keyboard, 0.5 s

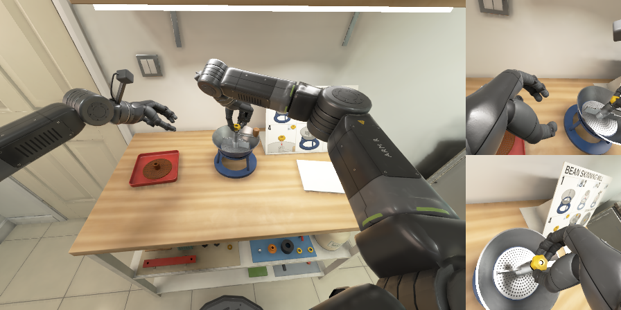R 16 355 545, -3 100 0, 75 2 66, 21, tips 15 30 124, 24 67 125, 6 66 125, -10 43 56, -22 41 51. L -198 310 491, 69 71 18, 25 0 -97, 44, tips 15 -17 124, 24 -76 125, 7 -76 125, -10 -40 66, -22 -39 60. Base. Head -20 41. Camera 554, 1 68 74, 100 -1 0

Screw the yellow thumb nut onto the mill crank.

R> r1 e8 z6 thumb -1 -16 4 index 2 11 2 middle 0 9 2 L> x1
